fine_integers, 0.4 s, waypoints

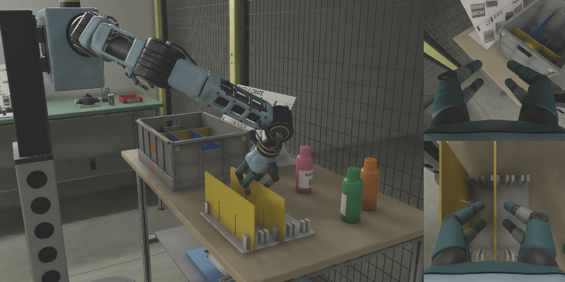R 409 -479 107, 0 50 -86, 100 0 0, 30, tips 19 -23 131, 19 23 131, -19 23 131, -19 -23 131. L 422 419 274, 54 -54 -64, -70 -71 0, 40, tips 19 28 131, 19 -28 131, -19 -28 131, -19 28 131. Base. Camera -138 -1371 525, 42 87 -27, 90 -44 -2
40930,-47894,10720,-19224,-19238,-5170,2999,1868,-2297,13127,1857,2322,13071,-1857,2278,13090,-1857,-2295,13077,42208,41931,27445,23936,-9867,11173,3975,1864,2803,13054,1857,-2791,13114,-1857,-2804,13069,-1857,2776,13095,0,0,0

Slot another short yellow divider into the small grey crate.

40932,-47904,10407,-19265,-19264,-5153,2358,1868,-1797,13127,1857,1922,13071,-1857,1778,13090,-1857,-1895,13077,42201,41937,27445,23926,-9859,11177,4011,1865,2868,13044,1857,-2790,13094,-1857,-2830,13048,-1857,2833,13063,-2,6,1
